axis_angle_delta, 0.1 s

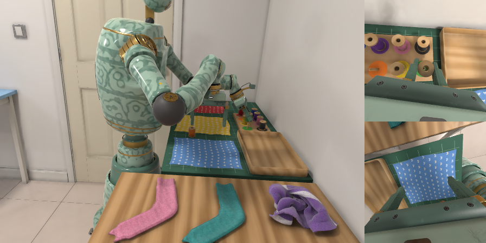R 341 -250 163, 1 0 -100, -100 0 -1, 110. L 574 76 78, 57 -11 -82, -20 -98 -1, 33. Base. Camera 270 -1186 521, -3 93 -36, 100 5 4

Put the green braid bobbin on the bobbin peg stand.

right position: 0.0 0.0 0.0
left position: 0.1 0.0 -0.7; gripper: 3.0
base: 0.0 0.0 0.0
